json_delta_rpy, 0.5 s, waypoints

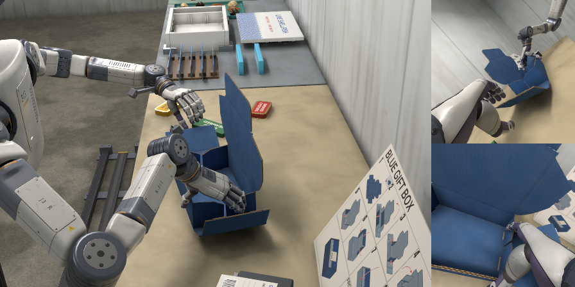R 531 -97 51, -5 24 -97, 100 -7 -7, 96, tips 15 -22 118, 21 115 119, 4 116 120, -13 116 116, -28 112 97. L 514 311 82, 36 -54 -76, -32 69 -65, 54, tips 15 -12 125, 21 -81 125, 4 -81 126, -12 -81 121, -27 -84 109. Base. Camera 419 -1236 843, 10 87 -48, 99 -13 -4

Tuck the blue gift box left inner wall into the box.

{"right": {"position": {"x": -2.5, "y": 2.3, "z": -9.6}, "rotation": {"roll": 0.9, "pitch": 1.0, "yaw": 0.2}, "thumb": {"thumb_x": 0.5, "thumb_y": 6.4, "thumb_z": 2.7}, "index": {"index_x": -9.9, "index_y": 3.9, "index_z": -3.9}, "middle": {"middle_x": 11.0, "middle_y": -24.1, "middle_z": 3.0}, "ring": {"ring_x": 0.0, "ring_y": 0.4, "ring_z": -0.4}, "little": {"little_x": -0.2, "little_y": 1.1, "little_z": -1.1}}, "left": {"position": {"x": 4.0, "y": -13.7, "z": -43.9}, "rotation": {"roll": -1.6, "pitch": -0.7, "yaw": 0.5}, "thumb": {"thumb_x": 0.1, "thumb_y": -0.3, "thumb_z": 0.0}, "index": {"index_x": -0.1, "index_y": 0.0, "index_z": 0.0}, "middle": {"middle_x": 0.0, "middle_y": 0.1, "middle_z": 0.0}, "ring": {"ring_x": 0.1, "ring_y": -0.2, "ring_z": -0.1}, "little": {"little_x": -0.1, "little_y": -0.3, "little_z": 0.1}}}
